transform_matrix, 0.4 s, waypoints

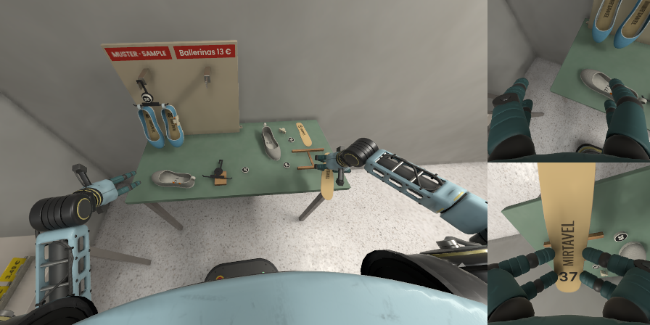R 470 -413 113, 39 -11 -91, 28 96 0, 31, tips 19 -24 109, 19 24 109, -19 22 109, -19 -23 109. L 429 390 202, 67 22 -71, 31 -95 0, 112, tips 19 66 131, 19 -66 131, -19 -66 131, -19 66 131. Base. Camera 121 -8 687, 58 -7 -81, -12 -99 0
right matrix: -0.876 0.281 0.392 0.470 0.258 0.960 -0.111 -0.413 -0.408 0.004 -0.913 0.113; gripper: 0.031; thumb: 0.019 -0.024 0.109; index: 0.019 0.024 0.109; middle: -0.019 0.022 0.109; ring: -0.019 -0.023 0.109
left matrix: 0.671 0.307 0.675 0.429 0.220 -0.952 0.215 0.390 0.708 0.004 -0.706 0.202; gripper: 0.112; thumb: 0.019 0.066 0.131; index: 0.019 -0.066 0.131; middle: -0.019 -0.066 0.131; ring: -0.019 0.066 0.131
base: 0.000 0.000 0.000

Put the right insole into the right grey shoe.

right matrix: -0.876 0.282 0.392 0.471 0.259 0.959 -0.112 -0.413 -0.408 0.003 -0.913 0.113; gripper: 0.017; thumb: 0.019 -0.019 0.107; index: 0.019 0.015 0.105; middle: -0.019 0.013 0.104; ring: -0.019 -0.015 0.105
left matrix: 0.671 0.307 0.675 0.430 0.220 -0.952 0.215 0.390 0.708 0.004 -0.706 0.202
base: 0.060 -0.035 0.115
